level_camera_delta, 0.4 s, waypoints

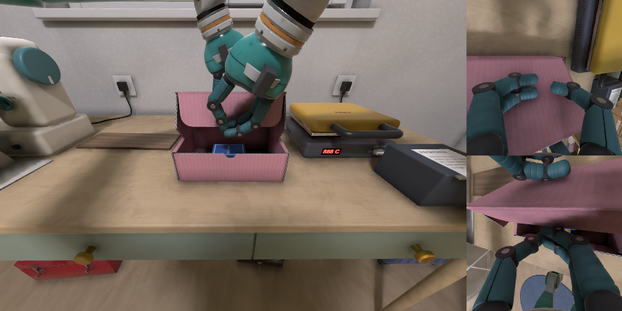R -11 106 279, -41 84 35, 91 39 14, 0, tips 0 -5 143, 12 3 145, -12 4 145. L 29 94 380, 37 92 13, 93 -37 -4, 17, tips 0 18 130, 12 -17 131, -12 -17 130. Base. Head 0 31. Camera 990, 0 52 85, 100 0 0

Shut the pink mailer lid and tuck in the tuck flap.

R500497497500500500500t500500500i500502501 L500510497500499500501t500500500i500500500m500498502 B500500500
